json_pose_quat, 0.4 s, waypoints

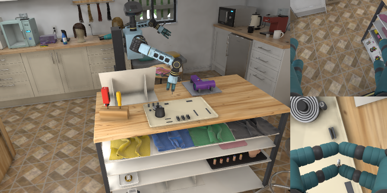R 200 -628 104, -24 7 -97, 29 96 0, 0, tips 19 -6 109, 19 7 109, -19 7 109, -19 -8 109. L 463 276 315, 75 -25 -61, -32 -95 0, 112, tips 19 66 131, 19 -66 131, -19 -66 131, -19 66 131. Base. Camera -185 -1964 793, 13 88 -46, 98 -18 -6
{"right": {"position": [0.200, -0.628, 0.104], "rotation": [0.127, -0.146, -0.981, -0.019], "gripper": 0.000, "thumb": [0.019, -0.006, 0.109], "index": [0.019, 0.007, 0.109], "middle": [-0.019, 0.007, 0.109], "ring": [-0.019, -0.008, 0.109]}, "left": {"position": [0.463, 0.276, 0.315], "rotation": [0.071, 0.885, -0.144, 0.438], "gripper": 0.112, "thumb": [0.019, 0.066, 0.131], "index": [0.019, -0.066, 0.131], "middle": [-0.019, -0.066, 0.131], "ring": [-0.019, 0.066, 0.131]}, "base": [0.000, 0.000, 0.000]}

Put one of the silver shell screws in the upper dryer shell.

{"right": {"position": [0.335, -0.593, 0.123], "rotation": [0.125, -0.015, -0.992, -0.002], "thumb": [0.019, -0.005, 0.108], "index": [0.019, 0.005, 0.108], "middle": [-0.019, 0.005, 0.107], "ring": [-0.019, -0.005, 0.107]}, "left": {"position": [0.463, 0.276, 0.316], "rotation": [0.071, 0.885, -0.143, 0.438]}}
